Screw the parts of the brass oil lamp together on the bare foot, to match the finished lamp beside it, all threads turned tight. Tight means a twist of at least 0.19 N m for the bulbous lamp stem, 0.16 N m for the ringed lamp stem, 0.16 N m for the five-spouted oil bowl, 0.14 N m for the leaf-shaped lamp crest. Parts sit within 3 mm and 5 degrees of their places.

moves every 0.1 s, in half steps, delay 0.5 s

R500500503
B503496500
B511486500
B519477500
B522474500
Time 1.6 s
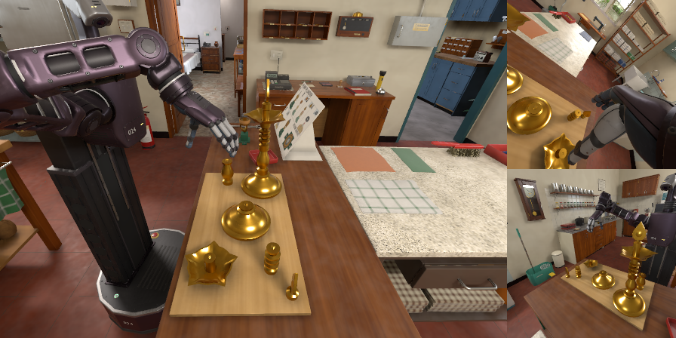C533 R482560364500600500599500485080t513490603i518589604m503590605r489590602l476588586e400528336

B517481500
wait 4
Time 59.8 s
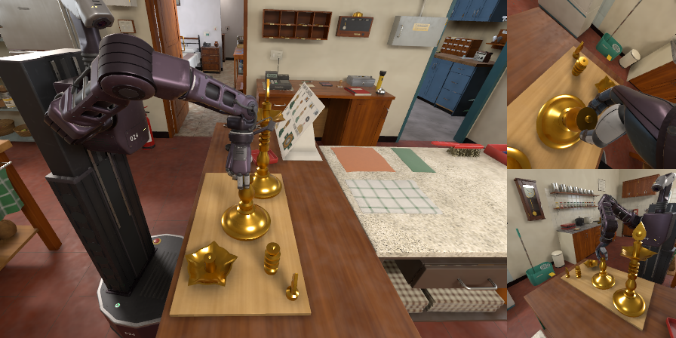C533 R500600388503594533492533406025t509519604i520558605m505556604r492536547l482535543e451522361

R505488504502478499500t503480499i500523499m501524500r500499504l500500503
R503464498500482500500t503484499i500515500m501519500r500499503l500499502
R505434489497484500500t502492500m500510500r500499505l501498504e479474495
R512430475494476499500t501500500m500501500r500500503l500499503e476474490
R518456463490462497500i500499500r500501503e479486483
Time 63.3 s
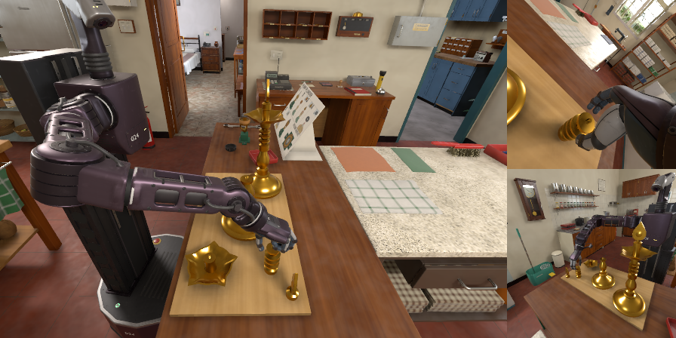C533 R519619346501600501599498511044t512511604i520568605m505568605r492534555l482533550e433554329

Rt500503500i500495500m500495500
Rt500504500i500495500m500495500
Rt500499500i499500500m500495500
Rt501509499i499496499m500496499
Rt502519495i499491497m500493497r500500498l500500498
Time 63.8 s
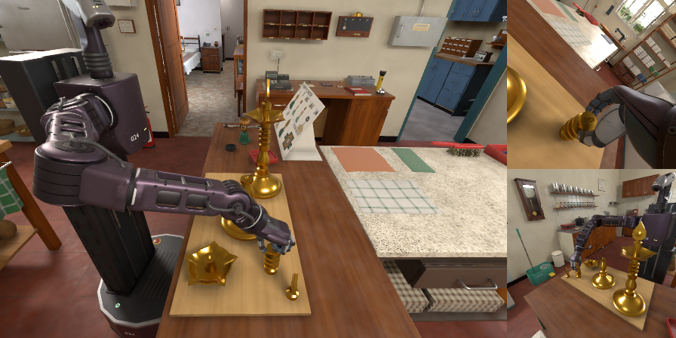C533 R519620346501600501599499511030t512517604i520560605m505561605r492534555l482533550e434554329

Rt502524493i499489497m500491496l501500498
Rt501518495i499491498m500492497r500500497
Rt501518495i499489498m500491497l501500498
Ri499489497r500500498
Rr500500498l500500498
R498494504
R498492504r500500498l500500498
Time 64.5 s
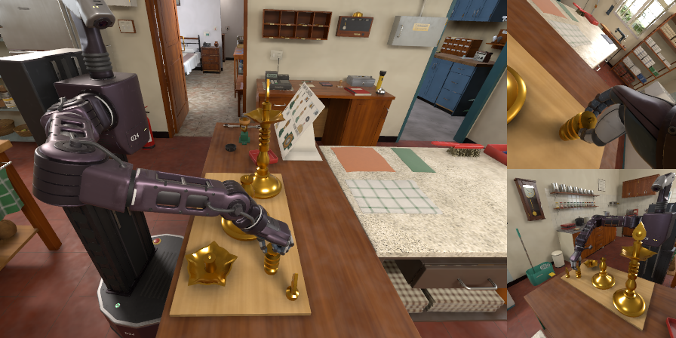C533 R519620346501600501599498511024t513520604i520556605m505557605r492534553l483533548e434554329

R498484501
R498476501t502522494i498489497m500489496r500500498l500501498
R498468504t503524492i497488496m500488495r500501498
R498464504t503527490i497487495m499487494
R498466504l500501499
R498470501t503526491r499501499
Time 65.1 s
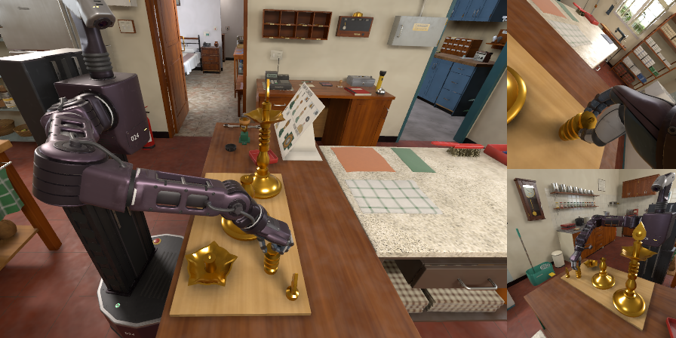C533 R519620346501600501599499511023t512520604i521556605m505556605r492533550l482533545e434554329

R497480502i498486496
R500486503
R498490504
hold
hold
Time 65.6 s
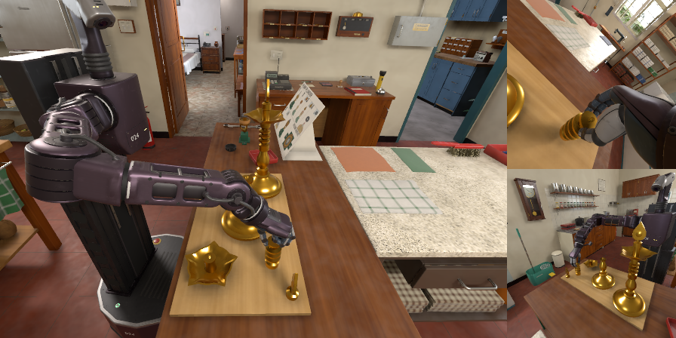C533 R519613346501600501599498511023t513521604i520556605m504556605r492534548l482534543e433552328

hold
hold
hold
R498488501e501486502
R498472501e501472502
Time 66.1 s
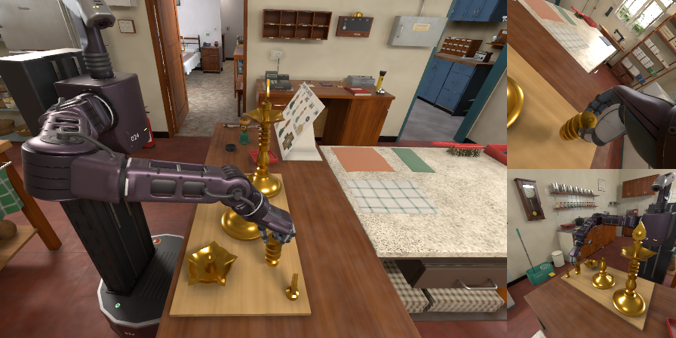C533 R519611346501600501599498511023t513521604i520556605m504556605r491535547l482535543e432551328

R498454504t501526490m501488495r500501499l500501500e500460500
R498442504e497454500
R498446504e499456498
R497448502e499456498
R497452502e499454498
R498446501e500450500
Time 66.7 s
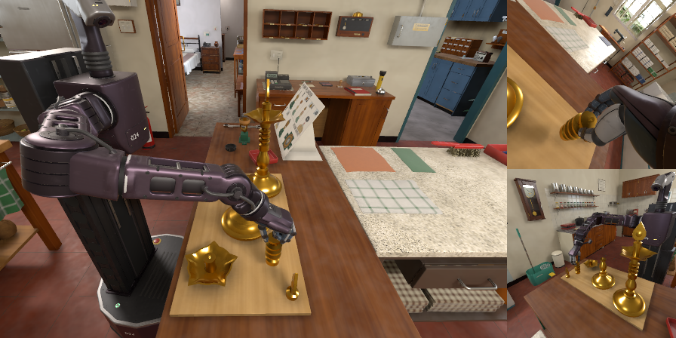C533 R519608346501600501599498511023t513521604i520556606m504556605r491535547l482535543e432547329

R498450504e500454500
R498456504e500458500
R498468504e502464499
hold
hold
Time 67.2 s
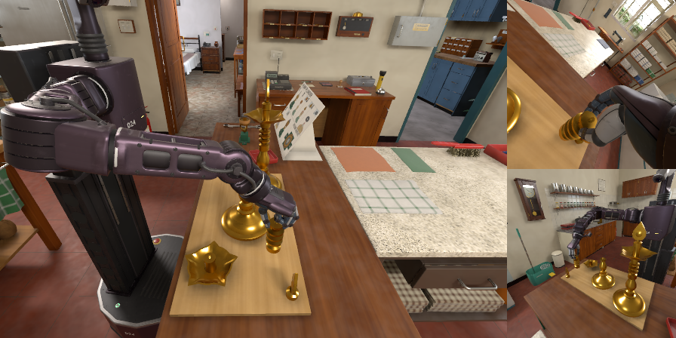C533 R519597346501600501599498511023t512521604i520556606m506556605r491536547l482536543e432538328

hold
hold
hold
R496482505
R496470508
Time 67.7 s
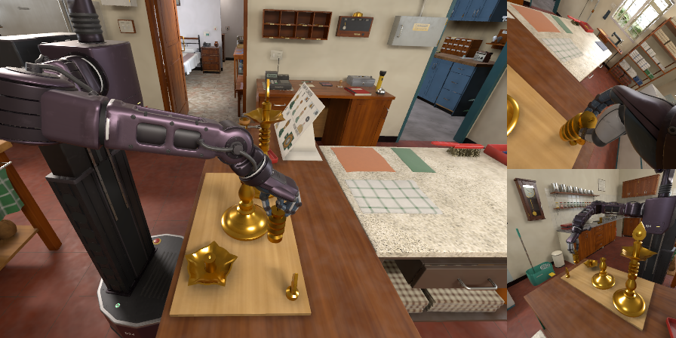C533 R519589346501600501599498511023t512521604i520556606m506556605r491536547l482536543e432528328

R491452519500492500500
R484440533500480500500
R474432557500460500500
R466430577500442500500
R462438592500430500500t503525491i498486495m499487495
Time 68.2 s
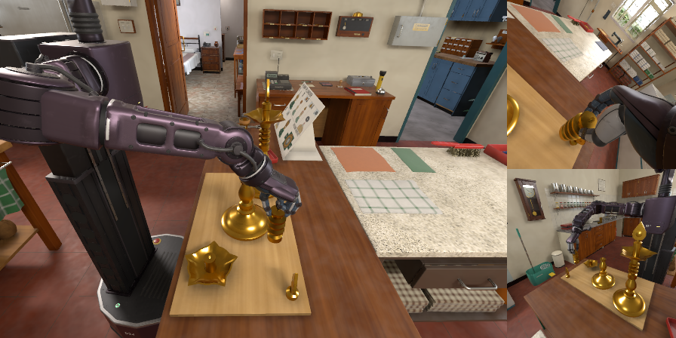C533 R519589346501600501599499511023t512521604i520556606m506556605r491536547l482536543e432528328

R460450596500426503500e511492509
R458468598500424503500e519494513
R460476596501426502500
R463488587501434502500
R468498573501442502500
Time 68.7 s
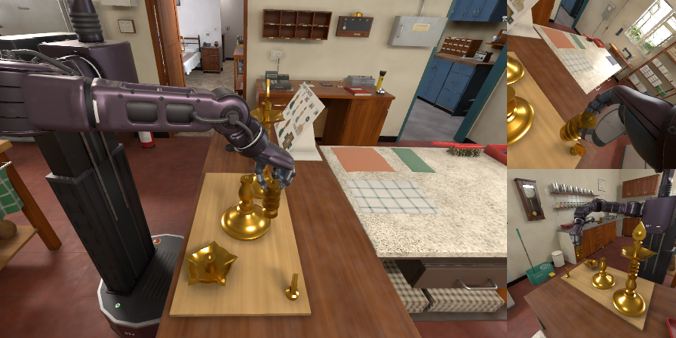C533 R515575356501600501594498535023t512521604i520556606m506556605r491536547l482536543e430525327

R474508557501452502500
R481514545501462502500
R487516531500478500500
R489518520500488500500
R492514510
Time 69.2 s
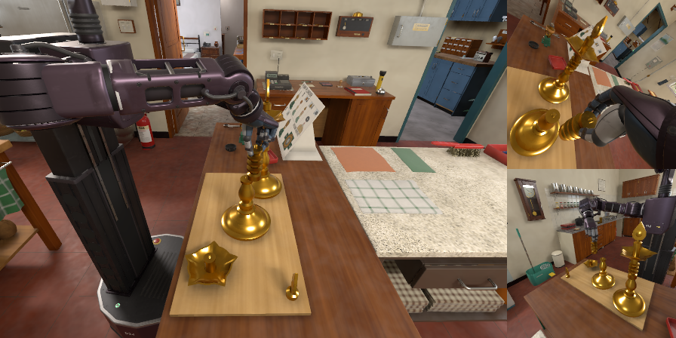C533 R506568378500600501557499582023t512521604i520556605m505556605r491536547l482536543e434524330

R496508505
R498502504
hold
hold
hold
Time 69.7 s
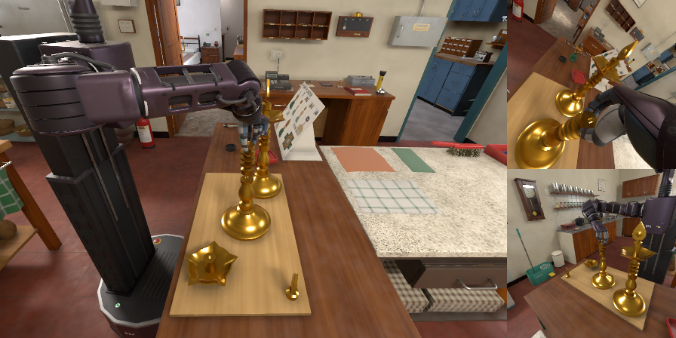C533 R502572388499600501532499595023t512521604i520556605m505556605r491536547l482536543e439527333

hold
hold
hold
hold
R497494502
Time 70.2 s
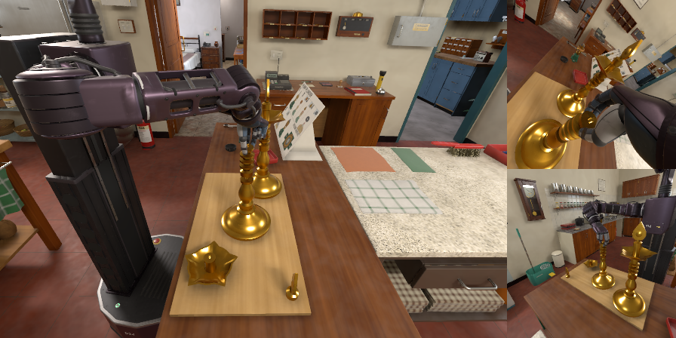C533 R501573388499600501532499595023t512521604i520556605m505556605r491536547l482536543e439528333

hold
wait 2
R500498503e497494500
R500498503500500497500e496496498
R500500503e496498498
R497504502500500497500
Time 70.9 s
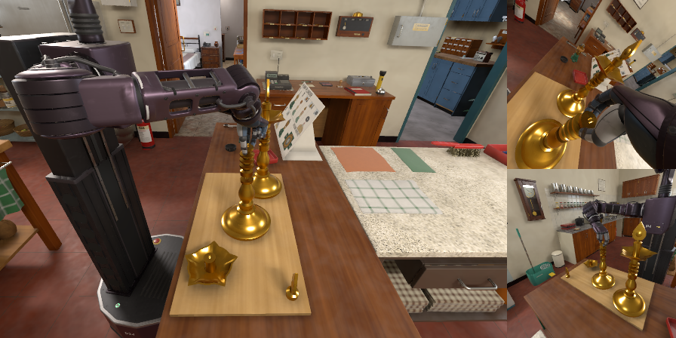C533 R501573388499600501532499595023t512521604i520556605m505556605r491536547l482536543e439528333

R497506502
R497506502
R498504504
R498504504
R497504502
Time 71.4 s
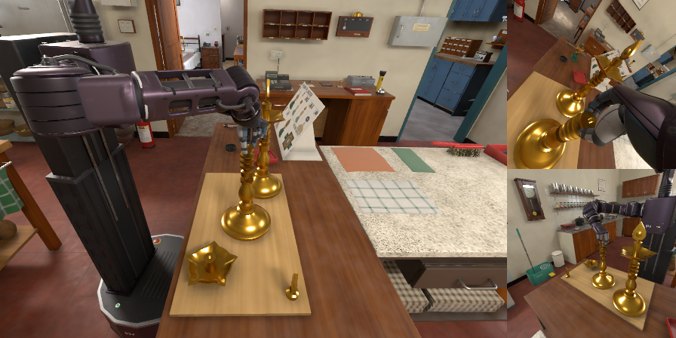C533 R502574388500600501532498595023t512521604i520556605m505556605r491536547l482536543e439528333

R497502502500502500500
R500502503500510500500
R500502503500522500500t504526491
R498502501500542500500
R500502503500560500500
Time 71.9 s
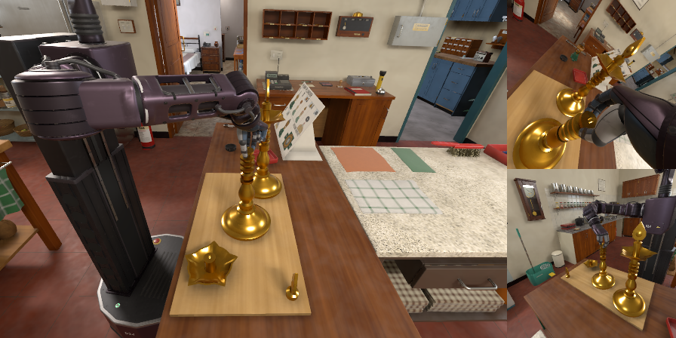C533 R502576388501600502532498595023t512520604i520555605m505556605r491536547l482536543e439529333

R500502503500576500500e474458491
R500502503500584500500
R498502504498588501500
R498502504498590501500
R500502503500592500500
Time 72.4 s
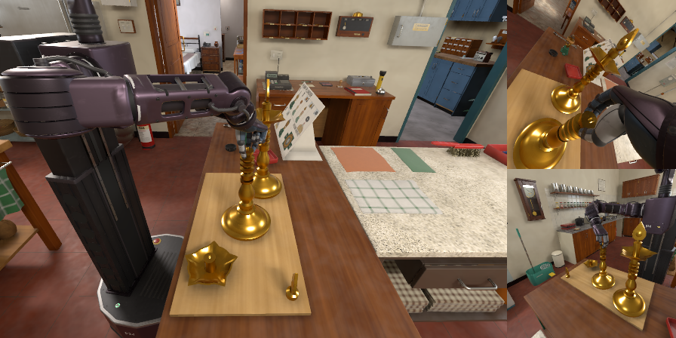C533 R502576388501600502550498587022t513520604i520555605m505556605r491536547l482536543e437528332

R500500503499594498500
R500500503499596498500e544482542
R501502504500596500500e552470556
R499502506500596500500e554448577
R500502503498596501500e551428601
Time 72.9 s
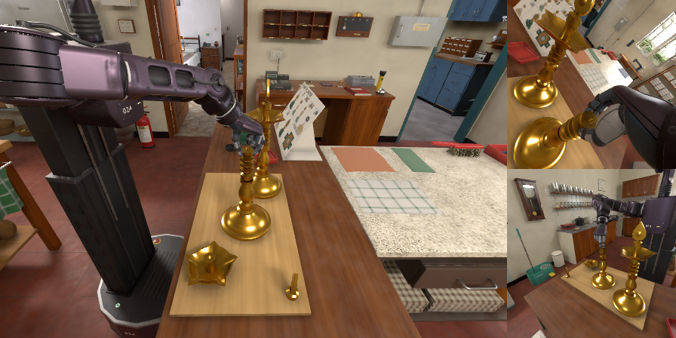C533 R502576388501600500595499532022t512521604i520555605m505556605r491536547l482536543e434518332

R500502503498596501500e545422617
R500500503498596501500e538428627
R500498503498590501500e529442621
R500496503498580501500e523464603
R500494503498562501500
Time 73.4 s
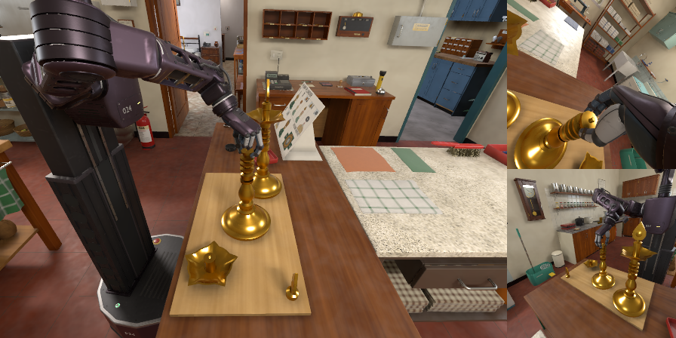C533 R502576388501600500589499455022t512521604i520555605m505556605r491536547l482536543e444511343

R500492503498542501500
R500492503500524500500
R500490503500512500500
hold
hold
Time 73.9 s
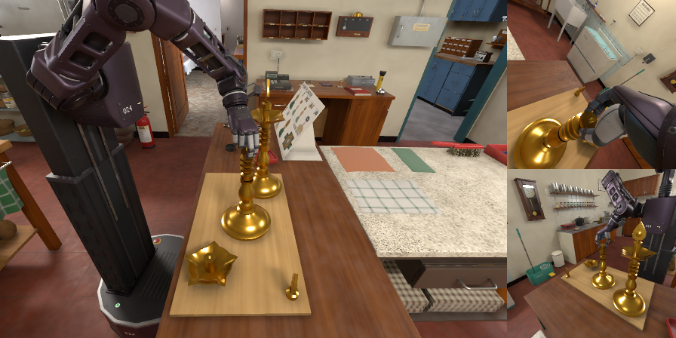C533 R502576388500600498531498405022t512520604i520555605m505556605r491536547l482536543e453495373

R498492504500498500500t504523493i498489497m500489496
R500494503503490500500t502510498i499496499m500495498
R500494503506470501500t500499500i500501500m500501500
R500494503510446503500t500497500i500503500m500503500e474488460
R500496503512418506500t499496500i500504500m500505500
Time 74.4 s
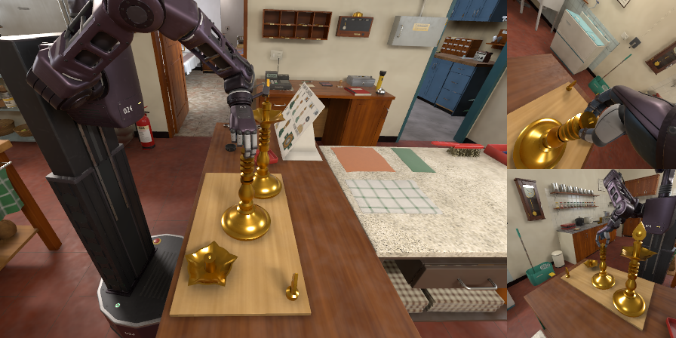C533 R502576388500600498521499402023t512520604i520555605m505556605r491536547l482536543e454496375

R498500504515398511500t500492500i500510500m500509500r500500502l500499503e461524395
R498502504515388514500i500508500r500499503e464566369
R500504500513386518500t500497500r500498506e466590372
R502504499508386519500t500501500m500501500r500499503l501499504
R500504503505384518500l501499503
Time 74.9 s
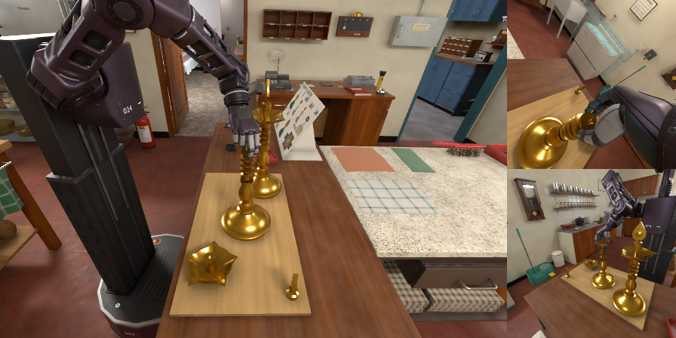C533 R502576388498600503545503411029t513517605i520558605m505559606r491536547l482536543e451494370

R499500508502384513500r500500502
R497500507500386507500l500500501
R498500504500386503500l500500501
R498500501501386502500r500500502l500500501
R497500502500384500500
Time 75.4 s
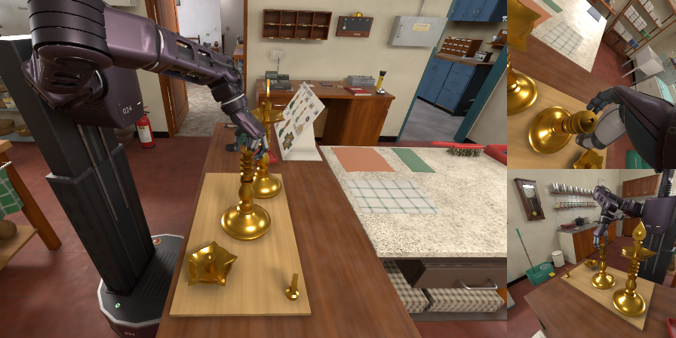C533 R502576388480598502597520485042t512512605i520566605m505566606r491534552l482534547e443507345

R497500502500386500500e521532509
R496500505500384500500
R496498505500386500500l500499501e535508532
R495498503500384500500e534484542
R497498502500386500500e535464554
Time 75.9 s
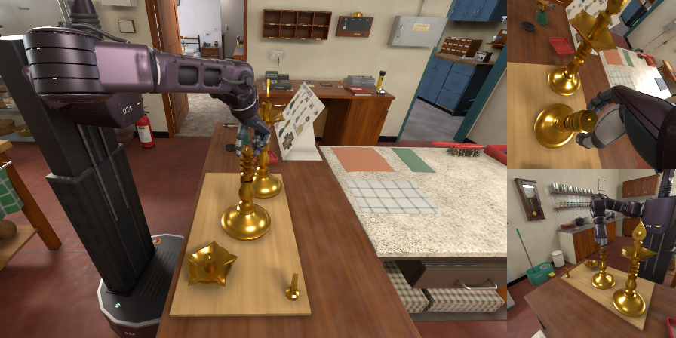C533 R502576388483597482566525571041t513512605i520566605m505566606r491534554l482534549e442518339

R497498502500396500500e531462554
R497498502500414500500e522458553
R498498501500448500500e514468537
R498498501500478500500
hold
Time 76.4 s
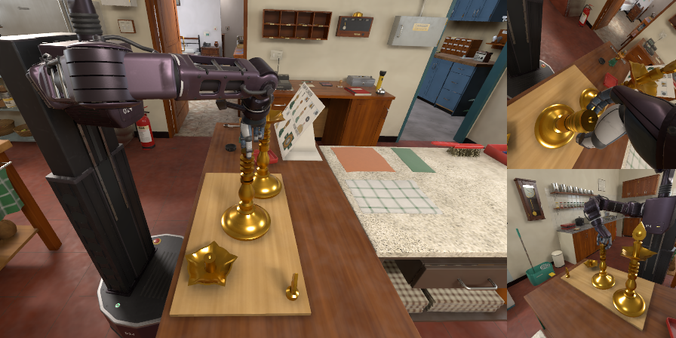C533 R502576388507597477469524592041t513512605i520566605m505566606r491534555l482533550e451520347

R498500501
hold
hold
hold
hold
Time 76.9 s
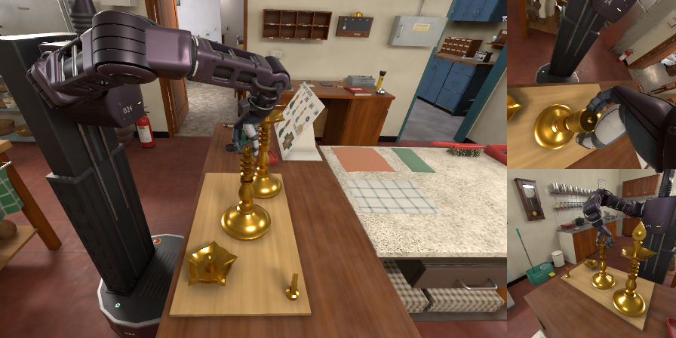C533 R502576388515597482435524572041t513512605i520566605m505566606r491534555l482533550e454514354

R500500503
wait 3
R497498502499502498500t500512500i500488500m500487500
R497498502499504498500
R498498501500508500500t500506500i500494500m500493499
R500500500500514500500t501505498i499499499m500496497l501500499
R500500500500532500500t502515495i499497498m500492495r500500498l501500498
R501500502499554498500t503524492i498491497m500487494e484488484
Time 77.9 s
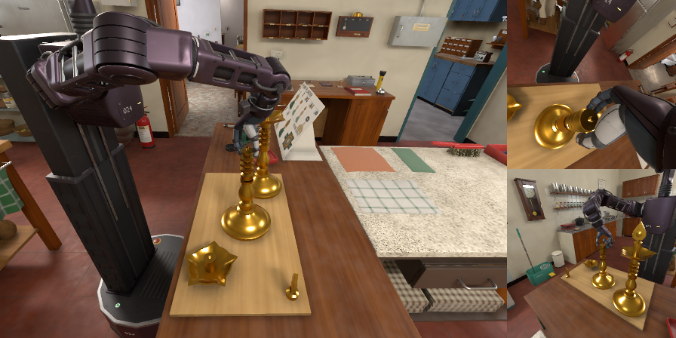C533 R502577388515597482435524573041t513512605i520566605m505566606r491534555l482533550e454514355

R501500502499584498500t503522493m500486495r500500498l501500498e477494470
R501500502497608500500t503524492i498487497m500482494r500500498l501500498e467508453
R501500502499620498500r500500498
R501500502499622498500i499489497r500500498l500500498e461490462
R500500500499622498500r500500498l500500498e463480472
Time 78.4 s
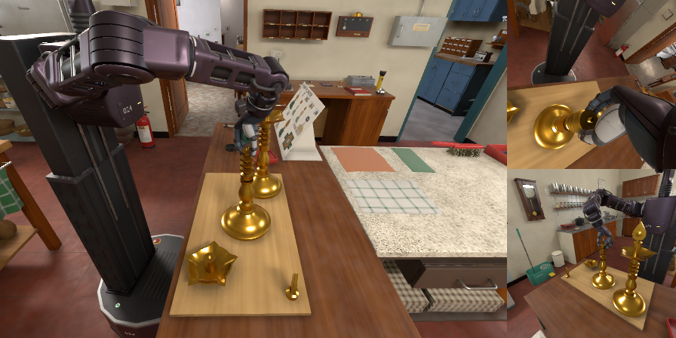C533 R502576388513597480444524579029t512520604i520559605m505563606r491534555l482533549e453514353

R500500500498622501500e471486479
R498500501498622501500r500500498l500500498e481476494
R498500501497622500500e490482500
R498500501497622500500e498494501
R498500501498624501500t505525491i498491498r500501498l500501499
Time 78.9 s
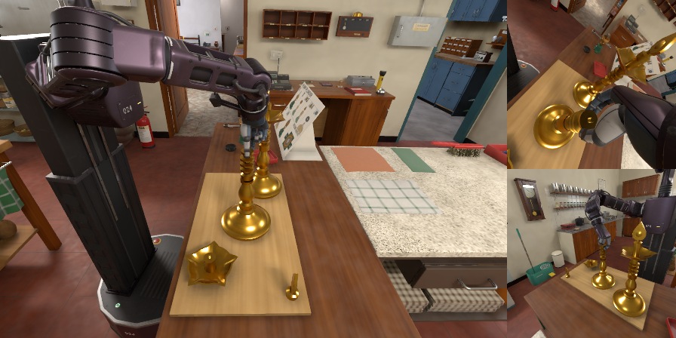C533 R502577388494597477525524594027t512520604i520557605m506563606r492534552l483533547e446513344

R498498501498624501500
R497498502498622501500
R498500504497622502500e531472554
R498500504498624501500e533470565
R498500504500624503500e533472567
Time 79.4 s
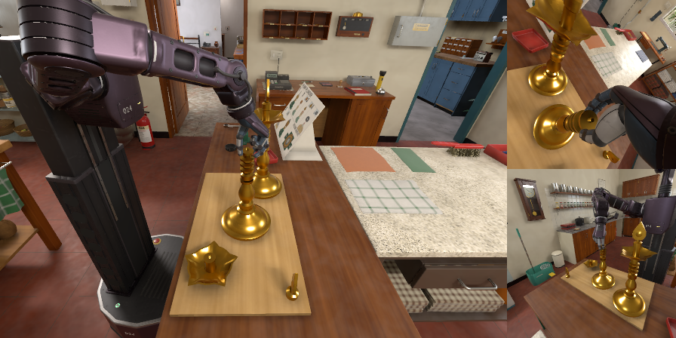C533 R502577388477597494593524527027t511520604i520556604m506563606r492534549l482533544e441510342

R498500504500624503500e530470574
R498500504500622503500e528472578
R498500504500624503500t507525492m499482494r500501499l500501500e526482572
R498500504501622502500e523490567
R499500506501618502500
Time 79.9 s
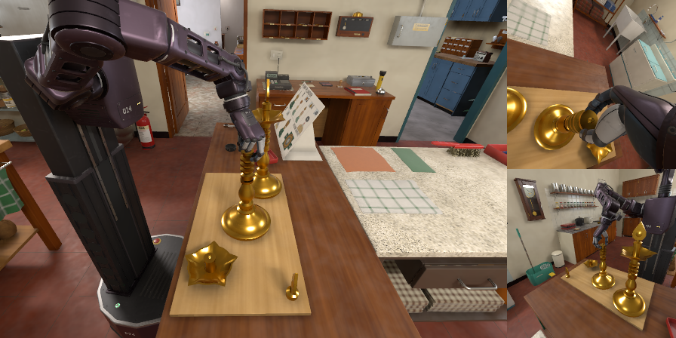C533 R502577388483597517570524433027t510520604i520557605m506563606r492534548l482534543e447503352

R499500506500604500500e518506536
R501500504500584500500e514506527
R501500504502550499500
R502500503502522499500
hold
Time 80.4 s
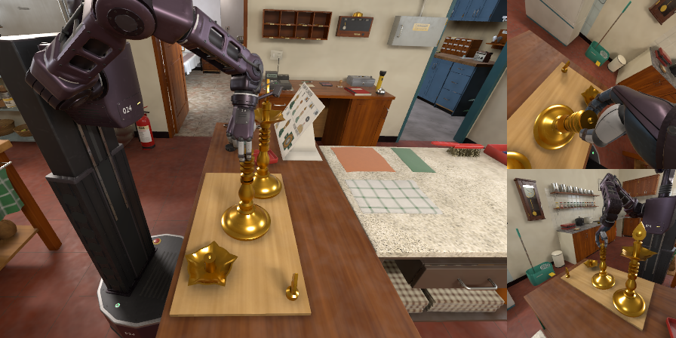C533 R501577388506597523476524406027t511520604i520557605m505563606r492535547l482534543e453498369

hold
R502500503502494499500t503519494i499492498m500486496r500501500
R502500503502488499500t501506499i500497500m500495499r500501500
R504500502502468499500t500499500i500501500m500501500r500499500
R503500500502444499500t500497500i500503500m500503500r500499500e491488494
